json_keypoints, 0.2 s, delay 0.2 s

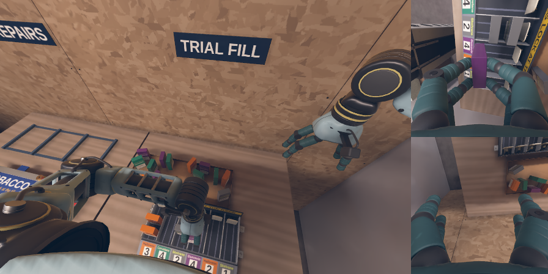R 441 -181 443, 0 0 -100, 0 100 0, 112, tips 19 -66 131, 19 66 131, -19 66 131, -19 -66 131. L 213 90 203, -16 -1 -99, 98 15 -16, 17, tips 19 16 130, 19 -17 130, -19 -16 130, -19 17 130. Base. Head 17 49. Camera 128 23 786, 63 20 -75, 30 -95 0
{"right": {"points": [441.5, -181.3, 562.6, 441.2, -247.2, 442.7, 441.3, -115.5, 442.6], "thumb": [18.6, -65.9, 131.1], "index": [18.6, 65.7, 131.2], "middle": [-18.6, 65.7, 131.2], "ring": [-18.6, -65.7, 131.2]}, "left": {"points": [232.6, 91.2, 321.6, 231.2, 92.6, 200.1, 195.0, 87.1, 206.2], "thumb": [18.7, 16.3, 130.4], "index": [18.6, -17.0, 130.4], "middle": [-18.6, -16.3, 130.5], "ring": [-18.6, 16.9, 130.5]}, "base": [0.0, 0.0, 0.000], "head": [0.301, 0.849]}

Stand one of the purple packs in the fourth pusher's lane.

{"right": {"points": [441.6, -181.5, 562.5, 441.2, -247.4, 442.5, 441.3, -115.7, 442.6]}, "left": {"points": [222.3, 82.7, 321.2, 213.1, 82.2, 201.0, 190.8, 80.3, 204.8], "thumb": [18.7, 10.2, 129.0], "index": [18.6, -7.5, 126.9], "middle": [-18.6, -5.8, 127.2], "ring": [-18.6, 6.9, 127.1]}, "base": [0.1, 0.0, 0.000]}
